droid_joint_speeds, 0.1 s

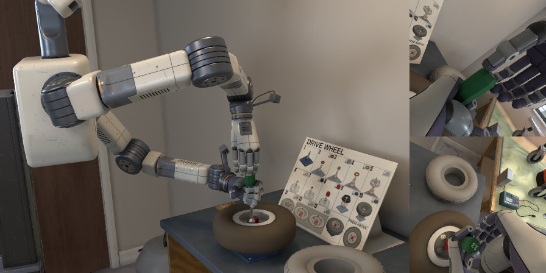R joints 105 20 -117 89 100 -85 162, 552 -101 1127, 4 34 -94, -14 -93 -34, 40, tips 15 19 124, 21 74 125, 4 74 126, -12 74 122, -28 76 109. L joints 32 9 -50 67 124 -36 -6, 526 -155 1057, -40 -92 -1, -92 40 4, 14, tips 15 -7 124, 20 -37 70, 6 -36 68, -9 -35 60, -21 -37 55. Torso joints 881. Base. Camera 86 -1429 1562, 24 94 -24, 96 -26 -6

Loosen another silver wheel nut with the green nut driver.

[-0.11, -0.03, -0.03, -0.03, -0.08, 0.07, 0.03, 0.58, 0.000, 0.000, 0.000, 0.000, 0.000, 0.000, 0.000, 0.000, 0.000, 0.000, 0.000, 0.000, 0.000, 0.000, 0.000, 0.00, 0.00, 0.01, -0.01, 0.01, -0.01, -0.02, 0.82, 0.000, 0.000, 0.000, 0.000, 0.000, 0.000, 0.000, 0.000, 0.000, 0.000, 0.000, 0.000, 0.000, 0.000, 0.000, 0.004, 0.000, 0.000, 0.00]
